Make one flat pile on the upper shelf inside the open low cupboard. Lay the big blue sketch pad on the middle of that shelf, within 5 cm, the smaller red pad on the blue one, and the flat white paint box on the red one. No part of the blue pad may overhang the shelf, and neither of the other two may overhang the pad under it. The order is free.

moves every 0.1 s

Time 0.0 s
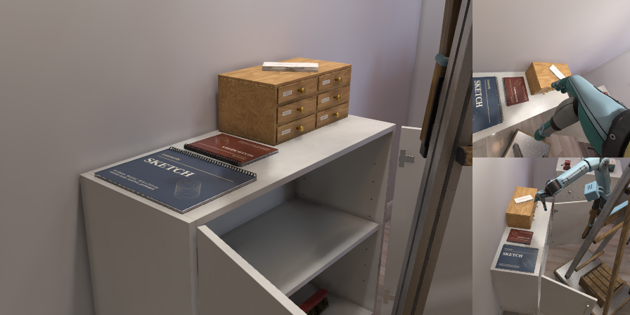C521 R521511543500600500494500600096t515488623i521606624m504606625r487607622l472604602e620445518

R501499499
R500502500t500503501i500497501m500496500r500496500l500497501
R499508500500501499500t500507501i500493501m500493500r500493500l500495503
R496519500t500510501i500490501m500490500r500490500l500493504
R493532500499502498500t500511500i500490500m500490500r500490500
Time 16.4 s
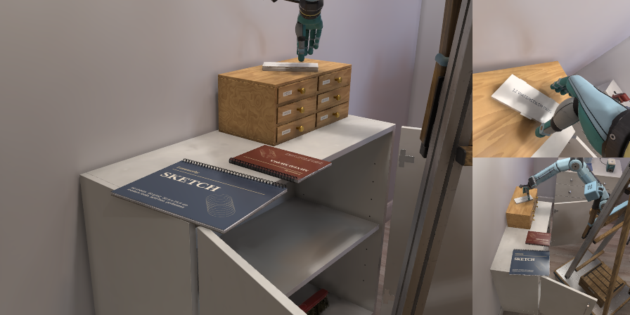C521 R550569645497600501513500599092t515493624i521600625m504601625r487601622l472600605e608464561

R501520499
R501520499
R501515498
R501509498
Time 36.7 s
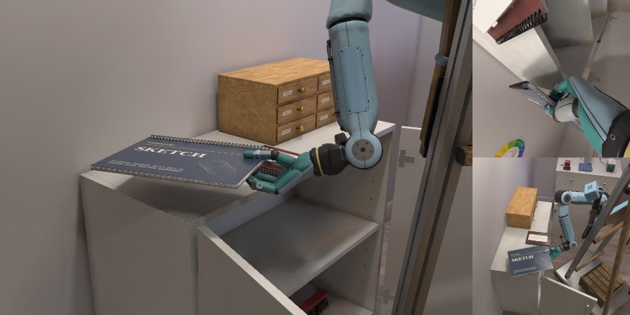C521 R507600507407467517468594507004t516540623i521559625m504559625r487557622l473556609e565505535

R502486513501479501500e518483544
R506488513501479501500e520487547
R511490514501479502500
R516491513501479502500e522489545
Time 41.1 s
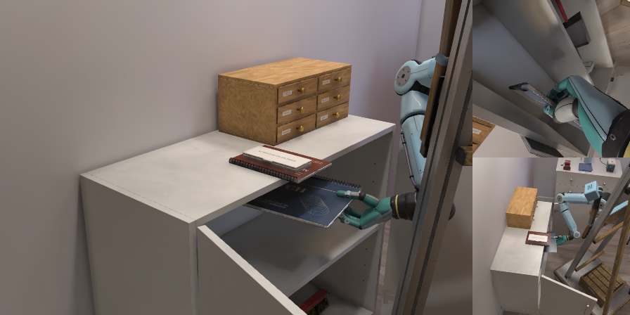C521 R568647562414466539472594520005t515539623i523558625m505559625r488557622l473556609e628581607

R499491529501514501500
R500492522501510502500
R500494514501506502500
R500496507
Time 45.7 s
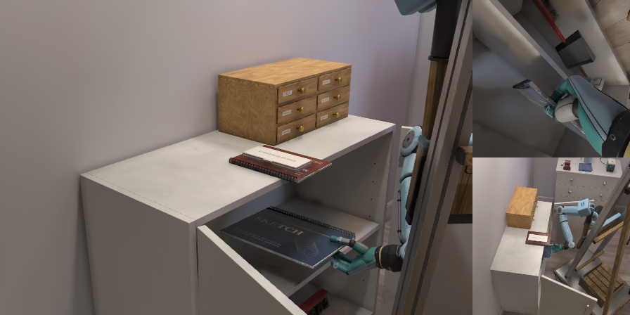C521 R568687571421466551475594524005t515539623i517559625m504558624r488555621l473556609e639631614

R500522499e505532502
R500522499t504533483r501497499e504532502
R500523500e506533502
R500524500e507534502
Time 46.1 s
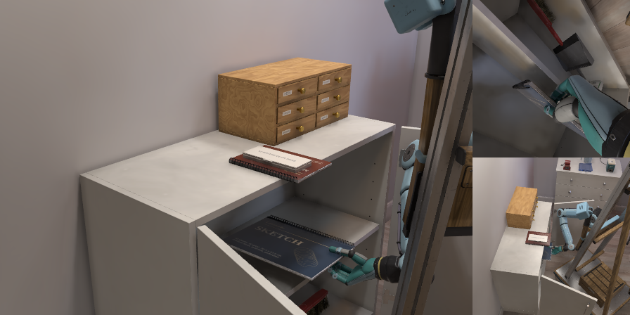C521 R568695572421466551475594524005t515539623i517559625m504559625r488555621l473556609e641641615

R499524499i503478490r500497499e505533502
R499523499e502531502
R500523499e499530502
R500523499e498530502
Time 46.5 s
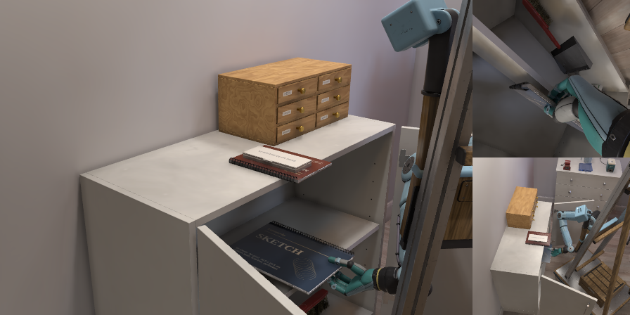C521 R568704571421466551475594524005t515539623i521558625m505559625r488556622l473556609e642652615

R500521499e497529503
R500516499e492523504
R500510499e488513503
Re489506501
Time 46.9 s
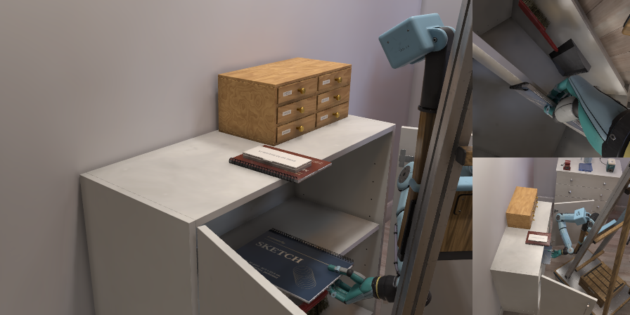C521 R568709571421466551475594524005t515539623i521558625m505559625r488556622l473556609e640660616

hold
hold
hold
R500500500500501500500t502524489i499485494m500493497r500497499
Rt501507497i500496498m500498499r500499500
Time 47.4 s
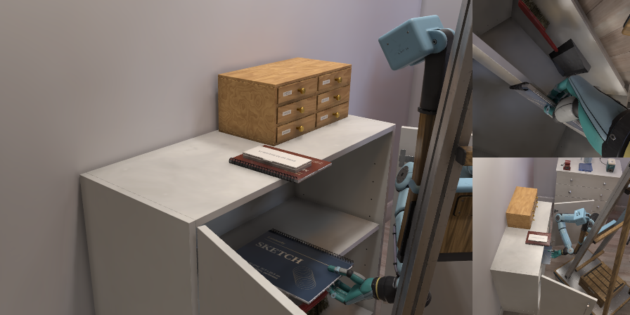C521 R568710571421466551476594524005t515539624i521558625m505559625r488556622l473556609e638660617

Rt500499500i500501500m500501500r500501500
R500499499501500501500l500501500
Rm500501500r500501500l500502500
Rt500499500i500501500m500501500r500501500l500502500
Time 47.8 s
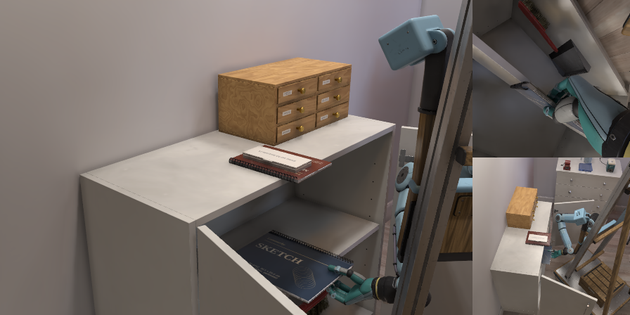C521 R568710571421466551476594524009t515537624i522561625m505560625r488558622l473557609e638660616

Rt500497500i500502500m500503500r500504500l500504500
Rt500491500i500507500m500508500r501506499l500509500
R500499500t500488501i500511500m500512500r500511499l500510500
Rt500487500i499514499m499512500r500511500l499514500
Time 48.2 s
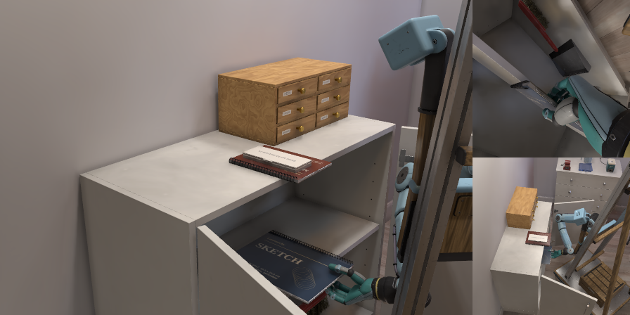C521 R568710571421466551476594525025t515529624i522568625m505569625r488565621l473566610e638660616

Rt500491500i499508500r499510500l500510500
Ri500502500m500502500l500507500
hold
Rt500499500i500498500
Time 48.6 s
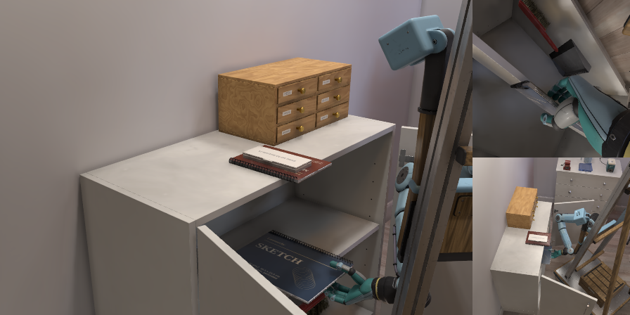C521 R568710571421466551476594525040t515520624i521575625m504575625r487575621l473577610e638660616

R501499499
R504499496499500499500
R509500491497500497500e499502498
R518500483495501495500e488500497
R523500477493501493500e478498494
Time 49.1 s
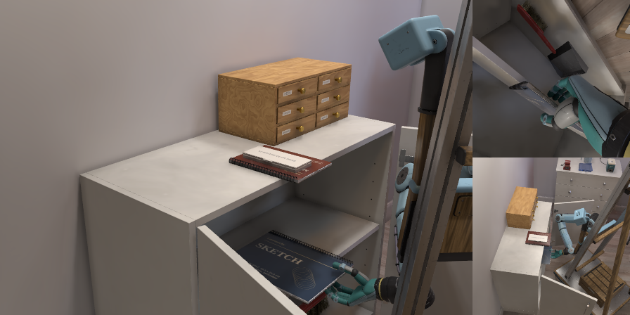C521 R571710569420470552478595522040t515520624i521574625m504575625r487575621l473577610e637660616

R519501476492501491500e480499494
R511503478491499490500
R501507479489498488500
R494509480488496487500
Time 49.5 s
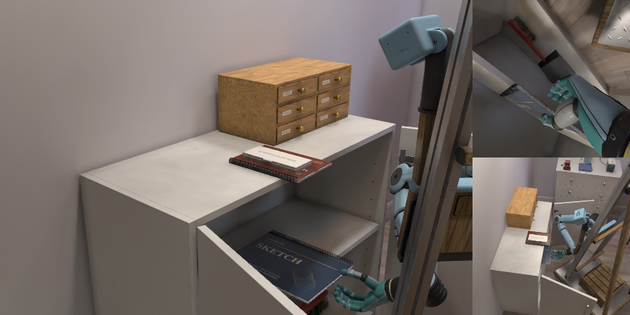C521 R575712561417484554489599512040t515520624i521574625m504575625r487575621l473577610e633660615

R490509481488496487500
R489507485490497489500
R485505494492500492500
R481503504495504495500e496497501
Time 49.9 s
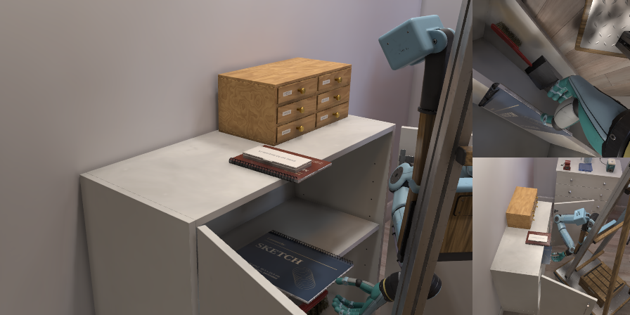C521 R572715556415502552502600500040t515520624i521574625m504575625r487575621l473577610e633660615

R477501513497507497500e489492501
R474499518499509499500e488493500
R472499521500510499500e489495499
R471499521500511500500e487494498
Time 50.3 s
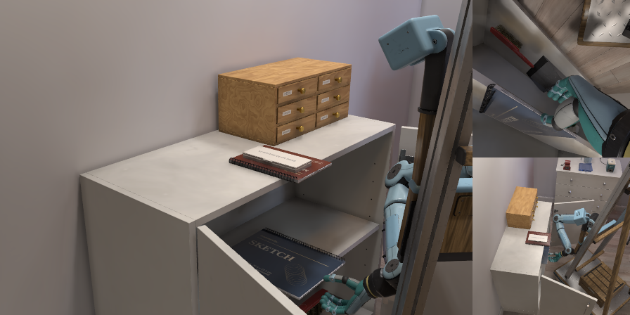C521 R564716562420505560504600497040t515520624i521574625m504575625r487575621l473577610e630658615

R471499522500511500500e487495497
R472499521500511500500t500499501
R477499518500509500500
R483499513500507500500
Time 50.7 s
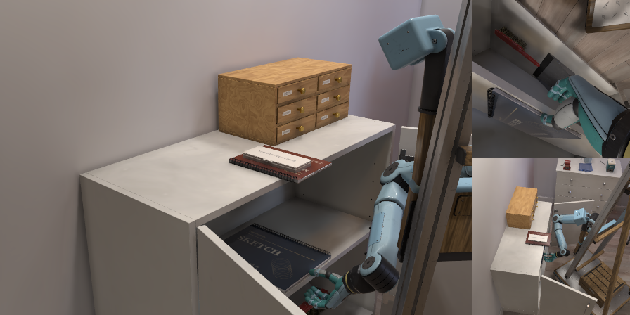C521 R555716569428505569504600497040t515519625i521574625m504575625r487575621l473577610e626658614

R490499508
hold
hold
hold
